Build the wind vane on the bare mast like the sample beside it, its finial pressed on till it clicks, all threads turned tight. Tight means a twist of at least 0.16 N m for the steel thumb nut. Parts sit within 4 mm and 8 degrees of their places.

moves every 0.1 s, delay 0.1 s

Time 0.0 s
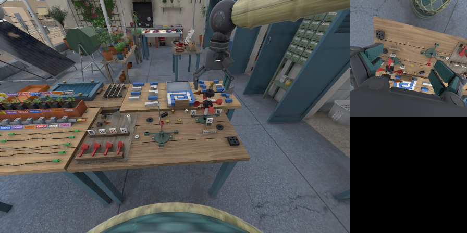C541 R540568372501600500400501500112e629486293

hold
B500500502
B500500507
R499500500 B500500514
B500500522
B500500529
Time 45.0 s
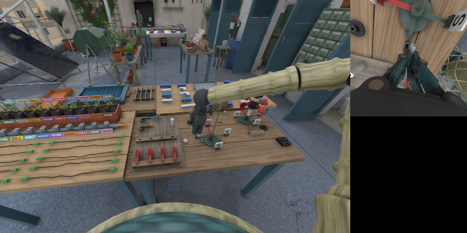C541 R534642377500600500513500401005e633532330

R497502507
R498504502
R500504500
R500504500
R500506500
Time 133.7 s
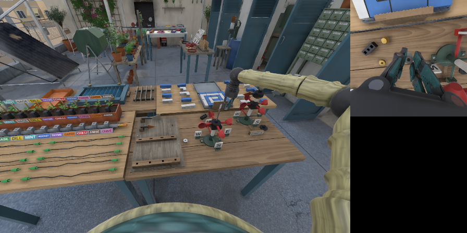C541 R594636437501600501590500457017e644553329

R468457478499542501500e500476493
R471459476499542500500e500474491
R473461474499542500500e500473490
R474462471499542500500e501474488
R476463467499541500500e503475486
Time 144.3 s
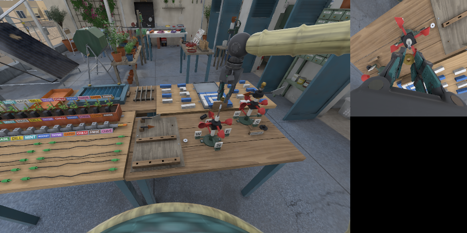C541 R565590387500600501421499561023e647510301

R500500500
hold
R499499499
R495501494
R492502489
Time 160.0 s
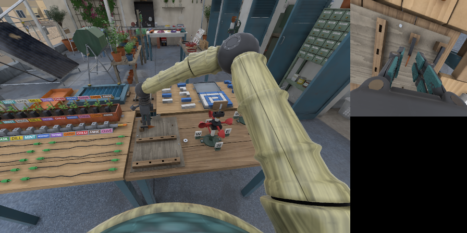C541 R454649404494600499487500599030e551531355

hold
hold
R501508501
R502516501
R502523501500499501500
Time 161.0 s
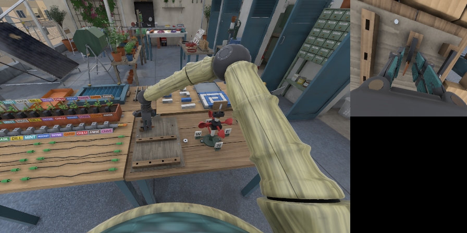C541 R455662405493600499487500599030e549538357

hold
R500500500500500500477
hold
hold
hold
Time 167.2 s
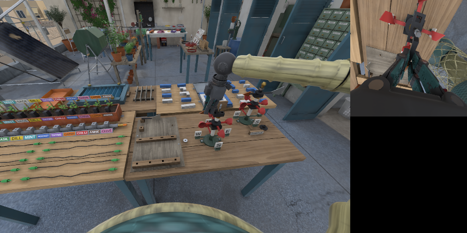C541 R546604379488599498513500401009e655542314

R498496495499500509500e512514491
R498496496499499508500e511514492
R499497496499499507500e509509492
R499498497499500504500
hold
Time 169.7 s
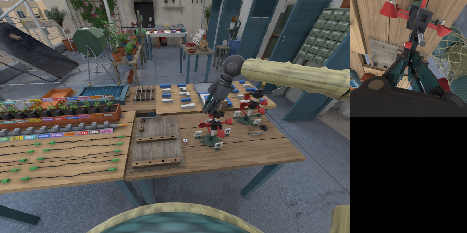C541 R546605381471596496512500401009e660549310

hold
R499501500
R499502500
hold
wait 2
R499503499
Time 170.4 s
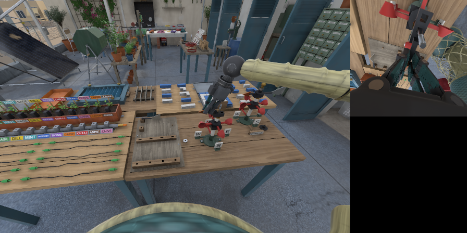C541 R546606381471596496512500401009e660549310

R499506499
R499507500
R499506500
hold
hold
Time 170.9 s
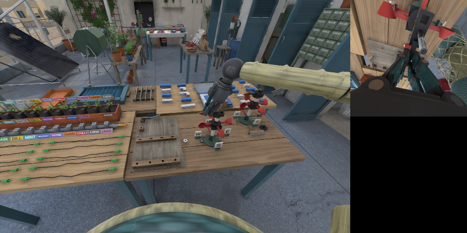C541 R546609381471596496513500401009e660550311

R499501500500500501515
hold
hold
hold
R499498499
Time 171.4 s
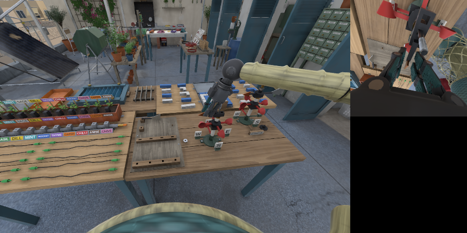C541 R546609381470595496513500401024e660550310

R499488500
R498475501499502499500e498492500
R489463505497509499500e488484508
R476459511495517498506e477474517
R460470519492526496500e464470529
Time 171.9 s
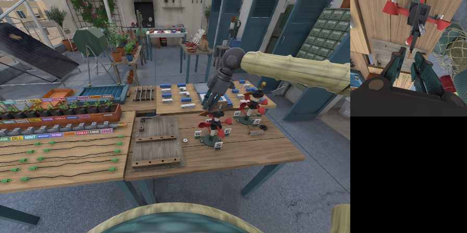C541 R541594383471596496499496400026e655542314

R448486524490534496500e453470536
R445501526490538496500e449473536
R447509526490541496500e447476534
R450516524491543496500e447480531
R453520523491543495500e448483527
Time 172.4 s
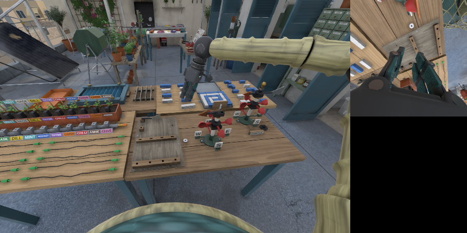C541 R513595397477597497432481429030e627528333

R456524522491543495500e449486524
R459527520492543496500e450490522
R461529519493543496500e450491519
R462530519494543496500e448493518
R463532519494543496500e447496516
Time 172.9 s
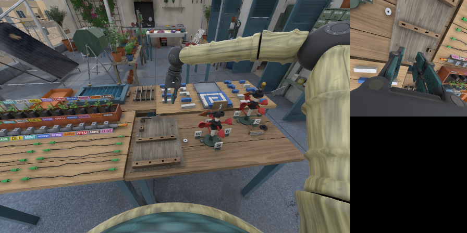C541 R490609408484599497401484505030e598522345

R463535518494543496500e445499515
R464537518495543496500e444503514
R463538518496543496500e442507513
R462542519496544496500e439513513
R461544520496542496500e438519512
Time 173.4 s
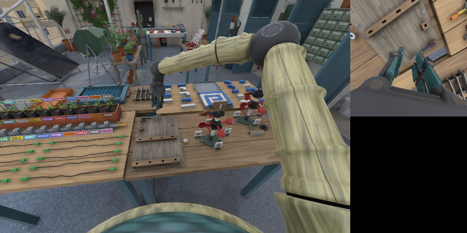C541 R469629418490599498437495578030e566526353

R462544520497538497500e440524510
R465542518499533497500e445527507
R473532513500524498500e460523504
R482521509500515499500
R492511505
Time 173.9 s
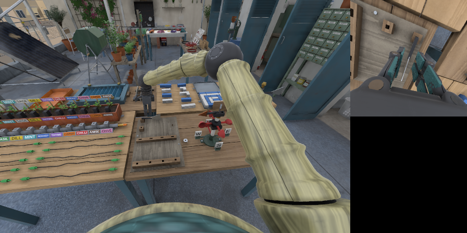C541 R453648426494600498486501599030e540538356

R499504501501501500500
R501500500
hold
R500501500
R502508501
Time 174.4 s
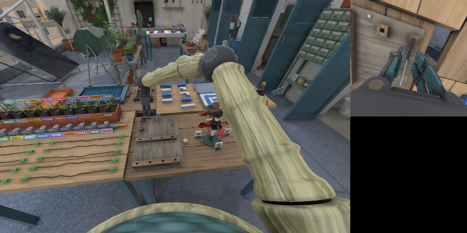C541 R452649427494600499487500599030e539539356

R502516501
R502523501
R501525500e500515504
R500519500e501514504
R500512500e500507501
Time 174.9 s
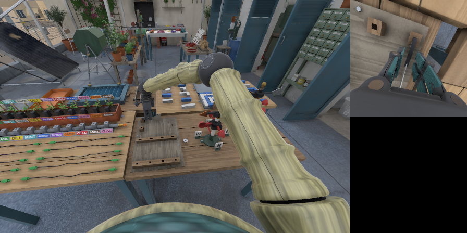C541 R453660427494600499487500599030e538546358

R500506500
R500501499501500500500
R500500499
R500500500500500500476
hold
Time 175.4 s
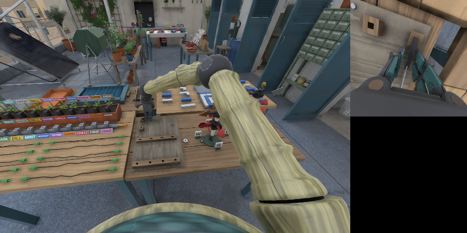C541 R453661427494600500487499599030e538546358

hold
hold
hold
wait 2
R500499500500500500504
hold
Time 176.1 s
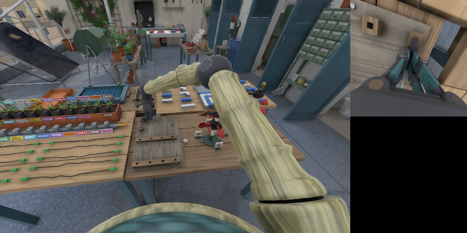C541 R453662427494600500487499599009e538546358

hold
hold
hold
R500493499
R500484499
R503471500
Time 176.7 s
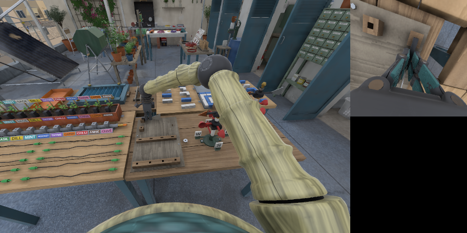C541 R453661427494600500487500599009e538545358

R509463500e514479496
R525458502e528473495
R541461502e537470493
R551464501e543470492
R554469499499500499500e545473490
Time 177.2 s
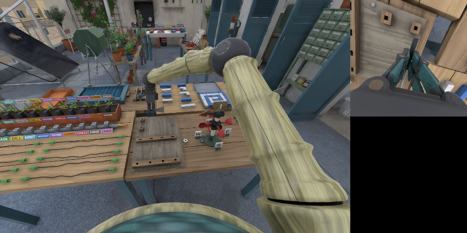C541 R466639428493600500487499599009e554528354

R556472498e545475489
R557475496500500498500e545477487
R557477494e545479485
R557480492e544480483
R558481489499500499500e544481481
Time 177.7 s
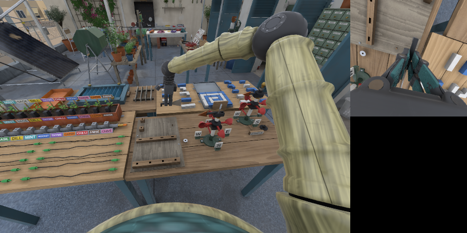C541 R497625426495600501487499599009e580515346

R559482487499500498500e544483479
R559483485e545484477
R558485482e545485475
R557486479499500498500e544486472
R556487477e543488470
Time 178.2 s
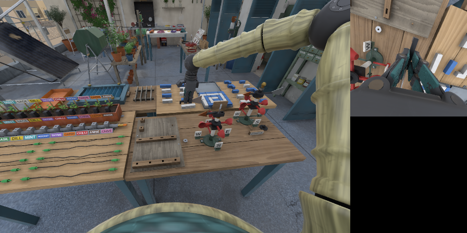C541 R529616418497600500487499599009e605506332

R555488475e543489467
R555488473500500499500e543490465
R553488470500500498500e542492463
R552487467e541493460
R549487465e540495459
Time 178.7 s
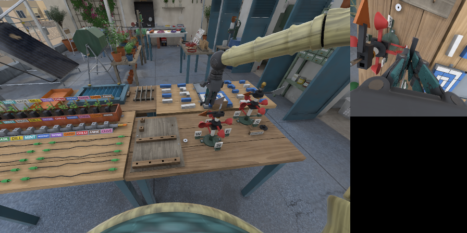C541 R559608403499600501487499599009e629501312

R544487467e536497460
R532490474499500499500e526499469
R521494482e517500479
R510497492
R503499498
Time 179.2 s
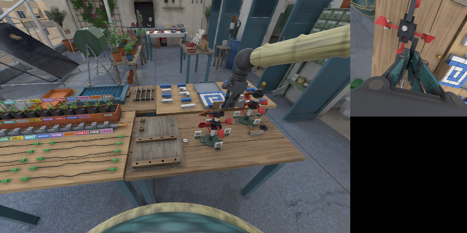C541 R578603389499600500487499599009e643501297

hold
hold
R500499492
R501499486
R501500488
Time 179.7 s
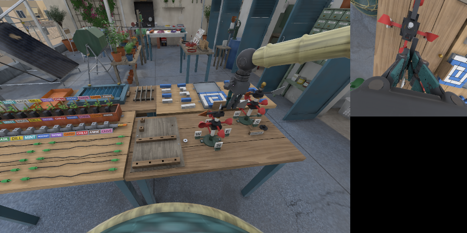C541 R579603387500600500487500599009e644500294

R500502494
R499504498
R499504500
R500505500e502504503
R500506500e502505503
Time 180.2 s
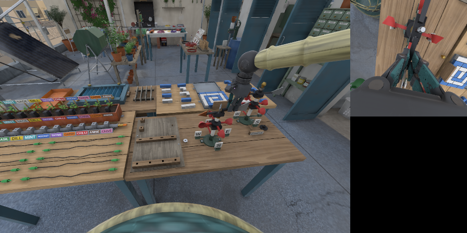C541 R579605385500600500488500599009e645501294

R500509500e501504503
R499510500
R499506500
hold
hold
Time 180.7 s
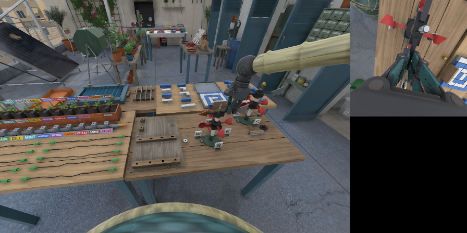C541 R579609385500600500487500599009e645502295

R500500500500500500515
hold
hold
hold
R499497499
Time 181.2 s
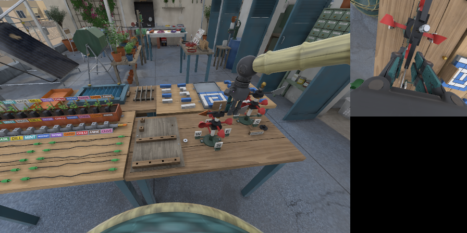C541 R579609385500600500487500599024e645502295

R499487500
R503475500500499500500e502495490
R518465498500496500500e512499480
R535463497500492500520e522505472
R551472498500490500500e528514471
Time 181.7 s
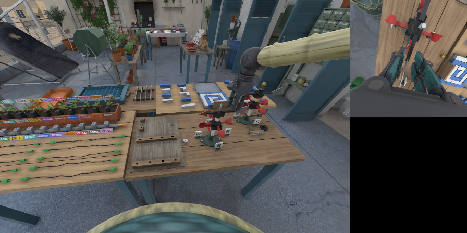C541 R585597384500600500483500599024e650501287

R559485500500488500500e530521473
R561498503500487500500e529525478
R562507504500486499500e527528483
R561517506500485499500e523529489
R558525508500485499500e520529493
